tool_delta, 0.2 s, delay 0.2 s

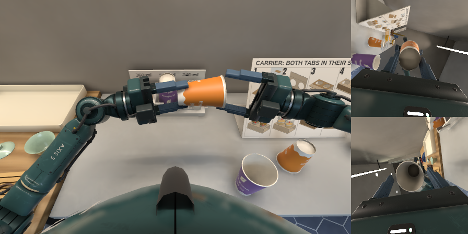R 123 259 311, -95 -1 30, -2 100 -1, 88. L 18 265 304, 98 -4 22, -4 -100 0, 52. Base. Head 0 49. Camera 553, 0 75 66, 100 0 0

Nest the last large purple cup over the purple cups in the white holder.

R500500498500500500514 L503505485503498503496 B500500500 E500500
